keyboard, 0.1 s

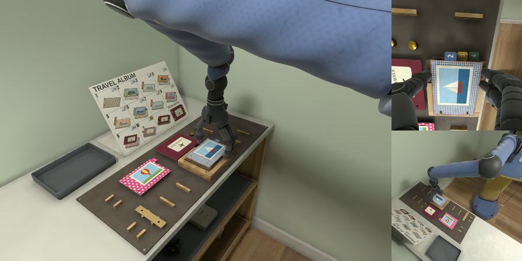R 71 584 819, 1 100 -1, 80 -1 -61, 106, tips 0 -66 177, 15 62 178, -15 62 178. Base. Camera 633, 0 53 85, 100 0 0

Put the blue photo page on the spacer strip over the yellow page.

> x15
